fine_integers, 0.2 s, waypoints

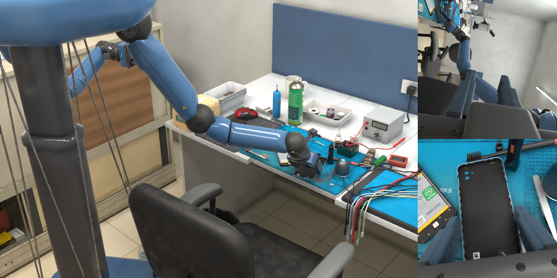R 263 -752 772, 60 -22 -77, -34 -94 1, 77. L 473 -112 1097, -35 -94 -1, -1 0 100, 35. Base. Camera -1325 -737 1774, 85 19 -49, 19 -98 -4
26293,-75174,77241,28060,-4827,10072,7683,47313,-11240,109663,15581,-2815,-2733,3457,0,0,0

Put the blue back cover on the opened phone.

26252,-75149,77560,28061,-4825,10070,7478,47313,-11239,109665,15581,-2815,-2733,3457,-14,1,0
